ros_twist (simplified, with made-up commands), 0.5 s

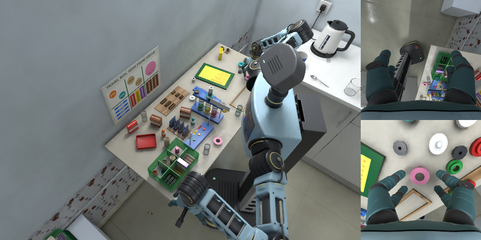R 16 -600 53, 0 0 -100, -97 -24 0, 58, tips 19 -37 131, 19 37 131, -19 37 131, -19 -37 131. L 321 399 319, 0 -1 -100, 94 -34 0, 112, tips 19 66 131, 19 -66 131, -19 -66 131, -19 66 131. Base. Camera 335 632 1190, 6 -57 -82, -99 -13 1

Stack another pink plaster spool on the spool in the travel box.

right_twist: {linear: {x: 0.001, y: 0.004, z: -0.001}, angular: {x: 0.00, y: 0.00, z: 0.00}}
right_gripper: {position: 0.059}
right_thumb: {thumb_x: 0.000, thumb_y: 0.000, thumb_z: 0.000}
right_index: {index_x: 0.000, index_y: 0.000, index_z: 0.000}
right_middle: {middle_x: 0.000, middle_y: 0.000, middle_z: 0.000}
right_ring: {ring_x: 0.000, ring_y: 0.000, ring_z: 0.000}
left_twist: {linear: {x: 0.000, y: 0.000, z: 0.000}, angular: {x: 0.00, y: 0.00, z: 0.00}}
left_gripper: {position: 0.112}
left_thumb: {thumb_x: 0.000, thumb_y: 0.000, thumb_z: 0.000}
left_index: {index_x: 0.000, index_y: 0.000, index_z: 0.000}
left_middle: {middle_x: 0.000, middle_y: 0.000, middle_z: 0.000}
left_ring: {ring_x: 0.000, ring_y: 0.000, ring_z: 0.000}
cmd_vel: {linear: {x: 0.000, y: 0.000}, angular: {z: 0.000}}
